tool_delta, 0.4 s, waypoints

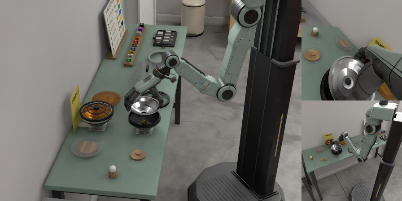R -40 1263 1862, -3 100 -7, -97 -5 -24, 115, tips 20 -26 140, 28 136 141, 5 136 142, -17 133 141. Base. Camera 1404, 0 55 84, 100 1 0

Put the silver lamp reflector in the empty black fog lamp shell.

R500500502500499500500t498522507i498485505m500493501r501495502 B500500500
